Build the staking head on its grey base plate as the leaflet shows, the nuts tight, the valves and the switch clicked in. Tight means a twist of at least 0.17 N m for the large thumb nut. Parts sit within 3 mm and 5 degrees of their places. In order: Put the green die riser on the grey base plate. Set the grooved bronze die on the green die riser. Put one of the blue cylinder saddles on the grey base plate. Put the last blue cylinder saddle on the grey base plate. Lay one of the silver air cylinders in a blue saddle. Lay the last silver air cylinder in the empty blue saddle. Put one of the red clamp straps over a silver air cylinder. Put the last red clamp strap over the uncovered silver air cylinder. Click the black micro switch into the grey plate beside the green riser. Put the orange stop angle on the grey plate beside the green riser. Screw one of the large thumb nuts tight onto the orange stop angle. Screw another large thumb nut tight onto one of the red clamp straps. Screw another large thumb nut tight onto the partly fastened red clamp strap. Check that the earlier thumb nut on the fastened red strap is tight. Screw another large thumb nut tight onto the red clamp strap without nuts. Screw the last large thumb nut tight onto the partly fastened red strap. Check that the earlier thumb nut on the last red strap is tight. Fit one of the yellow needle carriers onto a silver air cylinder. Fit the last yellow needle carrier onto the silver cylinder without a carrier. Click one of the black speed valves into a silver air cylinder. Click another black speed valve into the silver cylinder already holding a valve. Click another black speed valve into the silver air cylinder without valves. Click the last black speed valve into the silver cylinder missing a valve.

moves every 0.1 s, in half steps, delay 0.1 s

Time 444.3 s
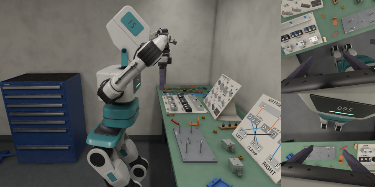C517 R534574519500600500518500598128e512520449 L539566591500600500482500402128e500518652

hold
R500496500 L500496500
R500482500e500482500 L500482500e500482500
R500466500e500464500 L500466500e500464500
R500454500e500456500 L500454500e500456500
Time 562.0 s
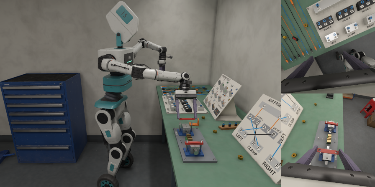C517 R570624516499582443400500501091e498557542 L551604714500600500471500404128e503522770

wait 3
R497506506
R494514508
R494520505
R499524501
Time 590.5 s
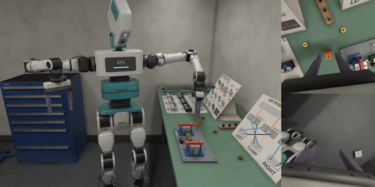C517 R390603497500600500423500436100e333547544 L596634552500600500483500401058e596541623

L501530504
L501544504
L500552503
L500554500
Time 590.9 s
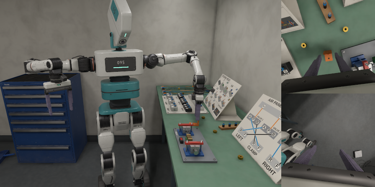C517 R390603497500600500423500436100e333547544 L596642553499600500483500401058e596543622

L500552500
L501540501
L500526500
L500512500
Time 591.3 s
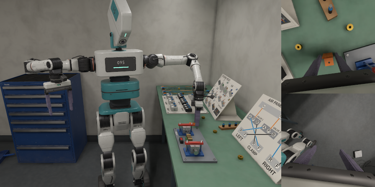C517 R390603497500600500423500436100e333547544 L596652553499600500483500401058e597549620

hold
hold
L500500500499498499470
hold
L500500500500500500500
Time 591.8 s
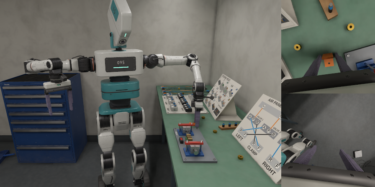C517 R390603497500600500423500436100e333547544 L596652553500600500484499401058e597549620

hold
hold
hold
hold
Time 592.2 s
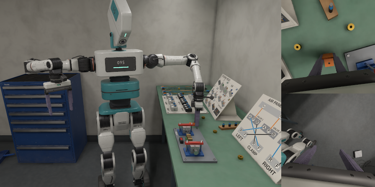C517 R390603497500600500423500436100e333547544 L596653553500600500484500401039e597549620

hold
L499480499500498500500
L497462494500492500500
L495448477500466500500
L490440460500440500500
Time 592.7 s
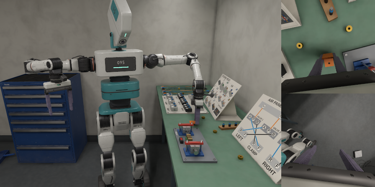C517 R390603497500600500423500436100e333547544 L596647552500600500490500401039e597547620

L487444451501424501500
L485452446501416501500
L485456443500412500500
L485460443499410499500e500542453
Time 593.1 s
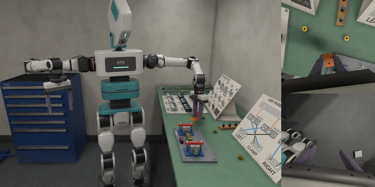C517 R390603497500600500423500436100e333547544 L593635541500600500547500412039e598554616

L485466443500410500500e499536449
L485472443500412500500e495540442
L485484443500412500500
L486496444500410500500
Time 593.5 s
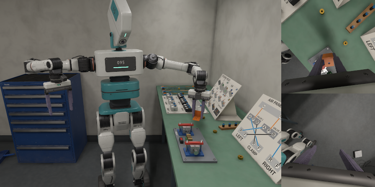C517 R390603497500600500423500436100e333547544 L590628528500600500592500461039e597563605

L486500444499410499500
L485500443499412499500
L485504443500412500500
L485510443500412500500
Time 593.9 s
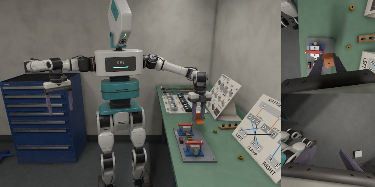C517 R390603497500600500423500436100e333547544 L586628516500600500596500528039e594571591

L485518443499412499500
L483524444499412499500
L483526444499412499500
L486528444500414500500
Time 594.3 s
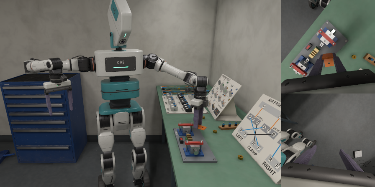C517 R390603497500600500423500436100e333547544 L583632503500600500558500582039e588577579

L487530451500424500500
L490530460499438499500
L495526474499458499500
L496520487499476499500
